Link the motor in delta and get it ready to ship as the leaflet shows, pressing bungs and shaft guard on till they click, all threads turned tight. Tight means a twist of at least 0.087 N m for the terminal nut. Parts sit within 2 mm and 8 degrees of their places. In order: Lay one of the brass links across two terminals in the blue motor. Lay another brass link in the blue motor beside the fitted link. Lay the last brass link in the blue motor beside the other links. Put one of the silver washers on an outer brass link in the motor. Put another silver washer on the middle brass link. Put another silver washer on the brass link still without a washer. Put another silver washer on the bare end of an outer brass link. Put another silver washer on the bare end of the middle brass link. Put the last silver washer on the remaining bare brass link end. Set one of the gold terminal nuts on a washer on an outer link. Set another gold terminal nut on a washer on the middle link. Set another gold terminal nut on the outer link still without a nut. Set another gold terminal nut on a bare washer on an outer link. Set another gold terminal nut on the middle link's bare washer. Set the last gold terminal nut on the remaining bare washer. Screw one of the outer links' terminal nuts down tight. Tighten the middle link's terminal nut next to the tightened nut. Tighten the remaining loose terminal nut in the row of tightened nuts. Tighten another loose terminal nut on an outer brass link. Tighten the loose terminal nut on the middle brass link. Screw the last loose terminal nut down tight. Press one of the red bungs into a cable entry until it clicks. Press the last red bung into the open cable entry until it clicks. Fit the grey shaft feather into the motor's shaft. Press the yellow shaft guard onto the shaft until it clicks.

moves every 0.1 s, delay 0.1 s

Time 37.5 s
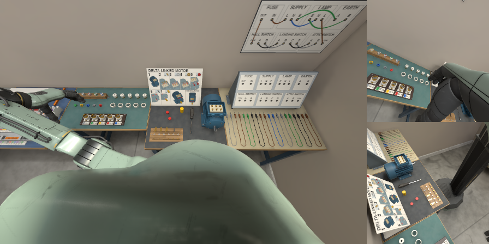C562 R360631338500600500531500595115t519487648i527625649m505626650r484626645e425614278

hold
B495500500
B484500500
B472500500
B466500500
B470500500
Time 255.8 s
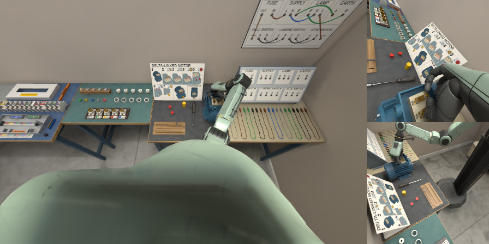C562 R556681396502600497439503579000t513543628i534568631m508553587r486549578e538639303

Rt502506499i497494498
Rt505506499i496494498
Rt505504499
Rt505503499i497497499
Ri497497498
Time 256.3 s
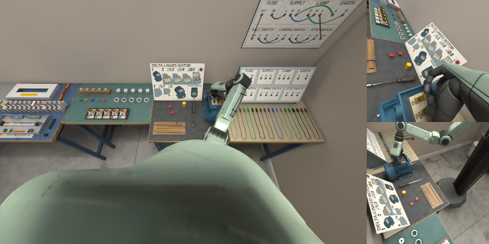C562 R556681396502600497439503579000t513547629i532564631m508553587r486549578e538639303

Rt506502498i496498498
Rt507503498i496498498
Rt507503498i496497498
Rt507503498i497497498
Rt506504497
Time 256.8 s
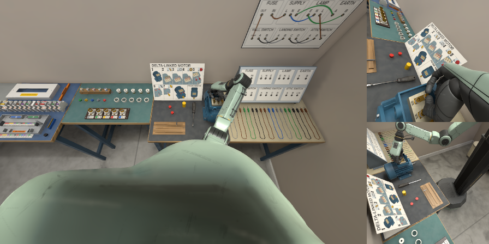C562 R556681396502600497439503579000t519544629i527567631m508553587r486549578e538639303

Ri499496498
Rt502499499i498502500
Rt502496500i499505500
Rt501495500
Rt497496500i503504500
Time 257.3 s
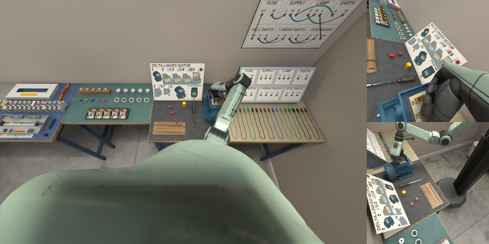C562 R556681396502600497439503579001t523542629i524570631m508553587r486549578e538639303

Rt492500500i507500500
Rt489504500i510496500
Rt490506500i508495500
Rt496506499i503494499
Rt501506499i498494499
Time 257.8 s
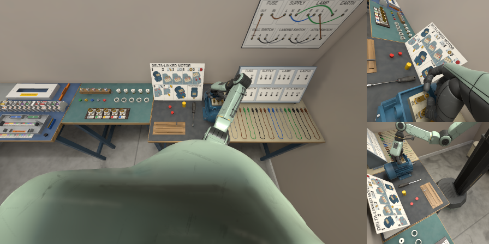C562 R556681396502600497439503579000t512544629i535568631m508553587r486549578e538639303

Rt504506499i495493498
Rt505504500
Ri497497499
Rt505503499i497497498
Rt506502498
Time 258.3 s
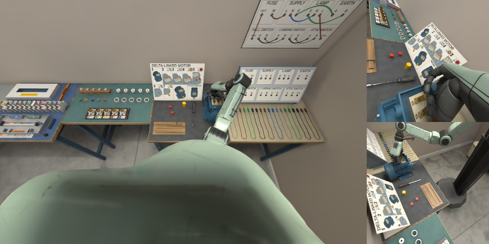C562 R556681396502600497439503579000t514547629i532564631m508553587r486549578e538639303

Rt507502498i497497497
Rt507503497i496497497
Rt507503497i496497497
Ri496497498
Rt505504498
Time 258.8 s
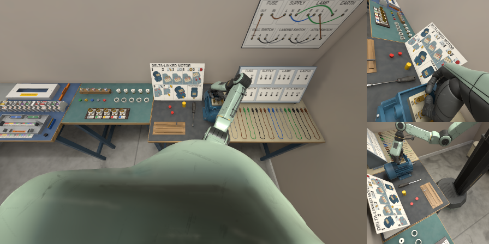C562 R556681396502600497439503579000t520544629i526567631m508553587r486549578e538639303

Rt503500500i499501500
Rt502497500i500504500
Rt501495500i499506500
Rt498496500i501504500
R500500500t494499500i505501500
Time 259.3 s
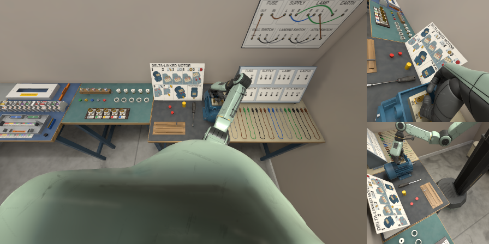C562 R556681396502600497439503579003t523540629i524571631m508553587r486549578e538639303

Rt490503500i509497500
Rt489505500i509495500
Rt493506500i505495500
Rt499506499i501494499
Rt503506499i497494499
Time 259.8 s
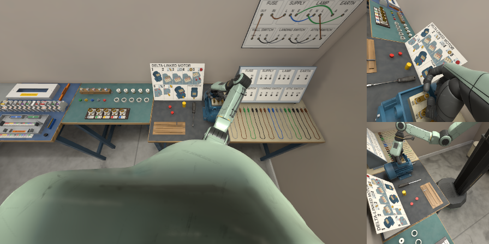C562 R556681396502600497439503579000t512545629i535567631m508553587r486549578e538639303

Rt505506498i496494498
Rt505503499
Ri497497498
Rt505502499i496497498
Rt506502498i496498497
